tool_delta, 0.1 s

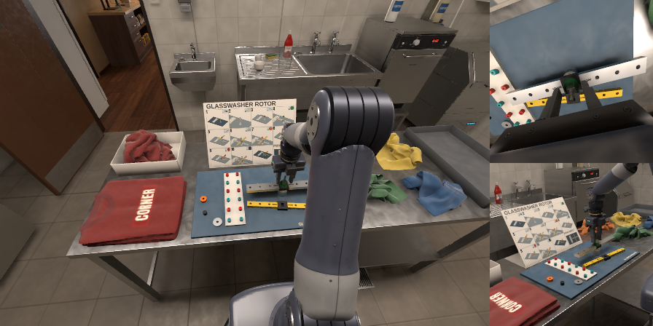R 156 606 510, 0 100 0, 99 0 11, 41. Base. Head -6 45. Camera 706, 0 71 71, 100 0 0

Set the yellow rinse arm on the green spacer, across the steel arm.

R492498462500500481506 B500500500
